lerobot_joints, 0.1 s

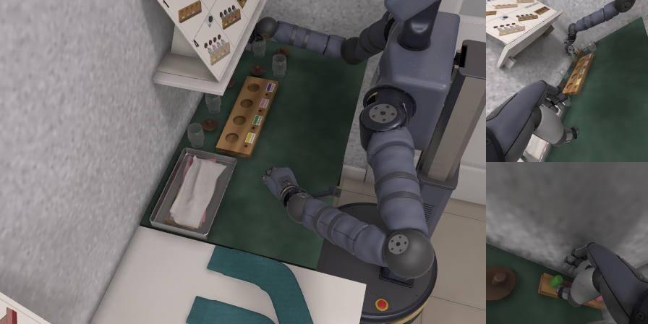R joints 27 22 -11 80 9 -53 20, 684 -331 64, 26 -5 -97, 95 -17 26, 30, tips 15 25 124, 24 69 125, 6 69 125, -10 40 66, -22 39 59. L joints 80 111 -116 138 128 -19 -74, 299 269 157, 21 -27 -94, -57 74 -35, 40, tips 15 -19 124, 21 -74 125, 4 -74 126, -13 -75 122, -28 -77 110. Torso joints 757. Base. Camera 67 1087 1372, 24 -57 -79, -94 -33 -5
{"right_j1.pos": 27.0, "right_j2.pos": 22.0, "right_j3.pos": -11.2, "right_j4.pos": 79.8, "right_j5.pos": 8.7, "right_j6.pos": -53.5, "right_j7.pos": 20.5, "right_grip.pos": 31, "right_thumb_x.pos": 15.0, "right_thumb_y.pos": 24.6, "right_thumb_z.pos": 124.1, "right_index_x.pos": 23.6, "right_index_y.pos": 69.4, "right_index_z.pos": 125.1, "right_middle_x.pos": 6.2, "right_middle_y.pos": 69.2, "right_middle_z.pos": 125.2, "right_ring_x.pos": -9.7, "right_ring_y.pos": 40.0, "right_ring_z.pos": 66.3, "right_little_x.pos": -21.6, "right_little_y.pos": 38.9, "right_little_z.pos": 59.2, "left_j1.pos": 80.0, "left_j2.pos": 111.4, "left_j3.pos": -116.2, "left_j4.pos": 138.0, "left_j5.pos": 128.4, "left_j6.pos": -19.3, "left_j7.pos": -74.2, "left_grip.pos": 42, "left_thumb_x.pos": 14.7, "left_thumb_y.pos": -19.2, "left_thumb_z.pos": 124.4, "left_index_x.pos": 21.0, "left_index_y.pos": -74.3, "left_index_z.pos": 125.1, "left_middle_x.pos": 3.6, "left_middle_y.pos": -74.4, "left_middle_z.pos": 125.5, "left_ring_x.pos": -12.6, "left_ring_y.pos": -75.1, "left_ring_z.pos": 121.7, "left_little_x.pos": -27.5, "left_little_y.pos": -76.7, "left_little_z.pos": 109.5, "t1.pos": 756.8, "forward.pos": 0.0, "left.pos": 0.0, "turn_left.pos": 0.0}

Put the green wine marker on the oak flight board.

{"right_j1.pos": 26.9, "right_j2.pos": 21.3, "right_j3.pos": -11.3, "right_j4.pos": 77.9, "right_j5.pos": 7.9, "right_j6.pos": -51.7, "right_j7.pos": 20.8, "right_grip.pos": 31, "right_thumb_x.pos": 14.6, "right_thumb_y.pos": 24.5, "right_thumb_z.pos": 124.7, "right_index_x.pos": 23.6, "right_index_y.pos": 69.5, "right_index_z.pos": 125.1, "right_middle_x.pos": 6.0, "right_middle_y.pos": 69.6, "right_middle_z.pos": 124.9, "right_ring_x.pos": -9.7, "right_ring_y.pos": 40.0, "right_ring_z.pos": 66.6, "right_little_x.pos": -21.2, "right_little_y.pos": 39.5, "right_little_z.pos": 59.5, "left_j1.pos": 80.0, "left_j2.pos": 111.4, "left_j3.pos": -116.2, "left_j4.pos": 138.0, "left_j5.pos": 128.4, "left_j6.pos": -19.3, "left_j7.pos": -74.2, "left_grip.pos": 42, "left_thumb_x.pos": 14.8, "left_thumb_y.pos": -19.8, "left_thumb_z.pos": 124.4, "left_index_x.pos": 21.0, "left_index_y.pos": -74.3, "left_index_z.pos": 125.0, "left_middle_x.pos": 3.6, "left_middle_y.pos": -74.5, "left_middle_z.pos": 125.5, "left_ring_x.pos": -12.6, "left_ring_y.pos": -75.1, "left_ring_z.pos": 121.7, "left_little_x.pos": -27.4, "left_little_y.pos": -76.4, "left_little_z.pos": 109.5, "t1.pos": 756.8, "forward.pos": 0.0, "left.pos": 0.0, "turn_left.pos": 0.0}
